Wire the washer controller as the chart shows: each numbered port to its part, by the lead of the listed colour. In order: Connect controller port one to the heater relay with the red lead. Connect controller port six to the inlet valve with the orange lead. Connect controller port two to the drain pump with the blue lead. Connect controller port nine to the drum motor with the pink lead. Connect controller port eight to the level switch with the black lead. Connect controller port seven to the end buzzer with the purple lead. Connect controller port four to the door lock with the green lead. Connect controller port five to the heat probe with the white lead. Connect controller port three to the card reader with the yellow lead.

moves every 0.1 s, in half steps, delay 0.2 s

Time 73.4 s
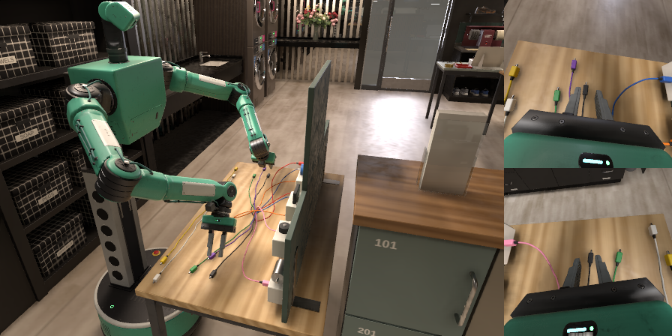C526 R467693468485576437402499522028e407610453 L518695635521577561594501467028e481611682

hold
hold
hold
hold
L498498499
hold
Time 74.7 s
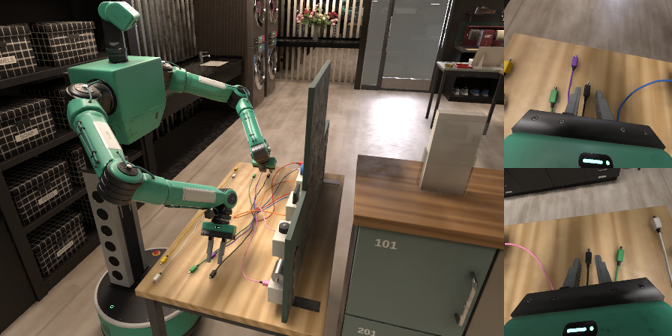C526 R465699466485577437403500524028e406612454 L518701637521576561595500468028e480613681

R496526491 L500526512
L500514504
R497502501
R499498502
hold
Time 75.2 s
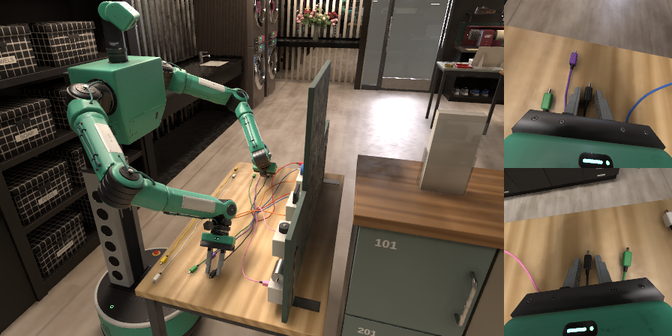C526 R465705463484576438403500525028e406615455 L519707640521576561595500468028e479616681

R500498500500500500472 L497498501500500500472
hold
hold
hold
hold
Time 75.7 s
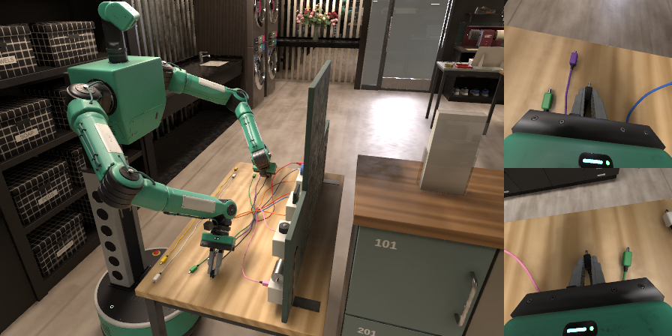C526 R465705463484576438403500525013e406615455 L519707639521576561595500468013e479616681

hold
R502472505500496500500 L501472498498502499500
R507442513500490500500 L500444496498506499500e509466512
R513420523500482500500 L499416493500508500500
R518418530500476500500 L499402493502508501500
R526436539498470499500 L501396482500514500500
R532460545498466499500 L500402470500520500500e512450507
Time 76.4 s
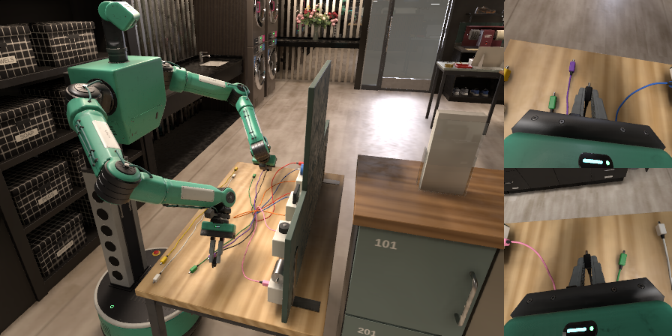C526 R468691468492577436401500513013e406607452 L519691638524577560593500463013e481608685

R535480549500464500500 L498422453502528501500
R537488550500464500500 L499442440502534501500
R534490550500464500500 L498462433501536498500
R534490550500462500500 L498472433501536498500
R534490550500462500500 L497478435500538500500e513486468
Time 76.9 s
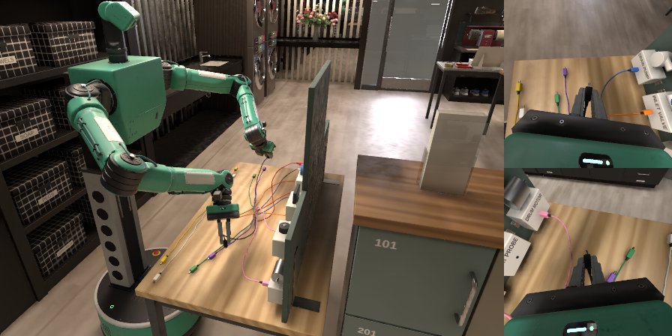C526 R477685480513576436402500480013e411604454 L520673625539576551580500439013e484598684

R534490550503464499500 L498480433500538500500e514482466
R535492553503464499500 L496480432500536500500
R533492552500462500500 L497478430500536500500
R533490552500462500500 L496478432500536500500
R534488555500462500500 L494480431500538500500e509484471
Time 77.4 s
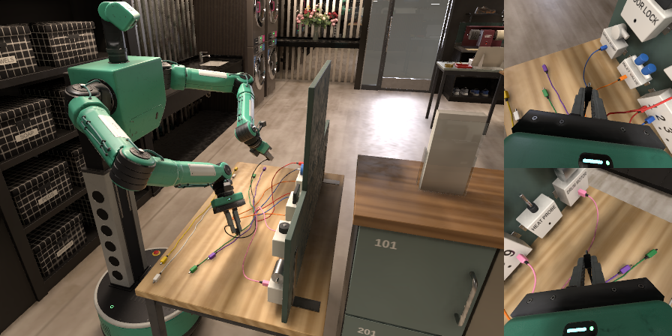C526 R487683494534576445415500448013e417602458 L519667607554576535555500416013e487595676

R532490554500464500500 L493478433500538500500e509480471
R533490552501464498500 L494478431499538502500e508480473
R533490552501464498500 L494480431499536502500
R535492553500462500500 L495478429498536499500
R538498551500462500500 L494478431498536499500
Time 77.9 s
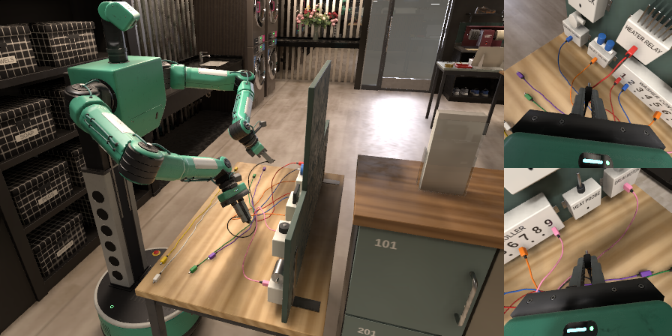C526 R497680508550576459437500422013e421599461 L518662588563577515523500403013e489590668

R546504546500464500500 L492478432500538500500e505482473
R560516533501468498500 L492478432500538500500e505478473
R570530518503472499500 L495480434500536500500
R572542501502482501500 L505488432500536500500
R568544487500490500500 L518498437500534500500
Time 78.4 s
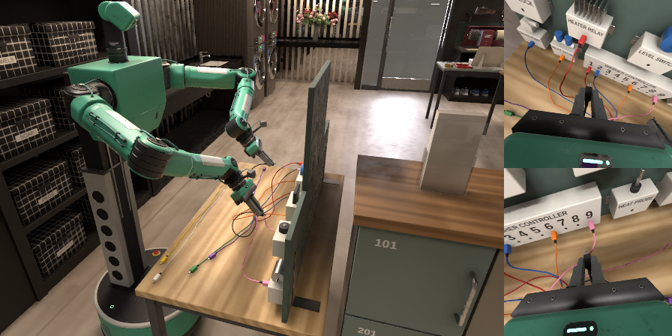C526 R511684518560576477464500407013e427599467 L517657570564576493489500401013e491586662

R557540483501494498500 L531510455500526500500
R543530485501496498500 L538518477498516499500e500504487
R521516491 L524514493e500502491
R504504497 L507502499e500502496
L497498501500500500500e500504496
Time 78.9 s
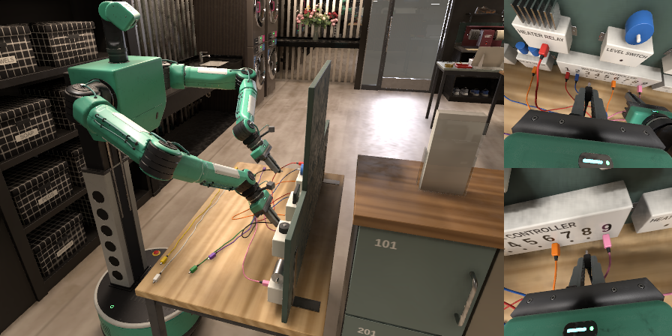C526 R525693515562576481470500405013e431603473 L525660559562576480469500405013e491586658

Le499508497
hold
hold
hold
R497498501
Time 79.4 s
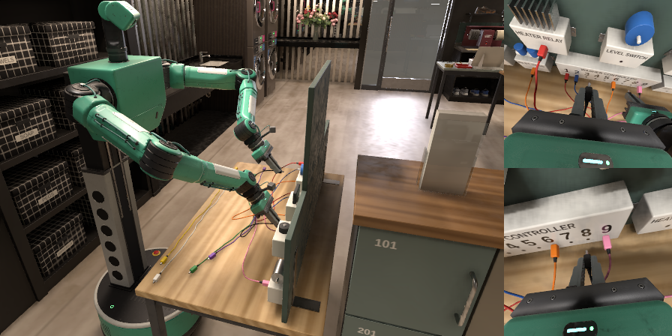C526 R525694515562576481470500405013e431603473 L525660559562576480469500405013e491587658

hold
R496498500
hold
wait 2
R512494491
R524492481498502499500
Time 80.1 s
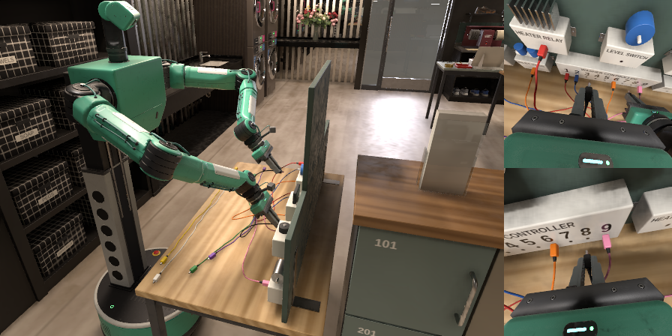C526 R525694515562576481470500405013e431604473 L525660559562576480469500405013e491587658

R527492483
R522496489
R518496492
R517498493
R523498492
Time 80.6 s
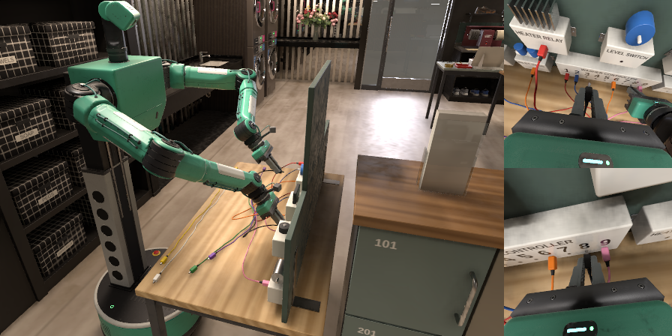C526 R531693512561576480469500405013e432603475 L525660559562576480469500405013e491587658

R525498491
R523498492
hold
R509498496
R501498498
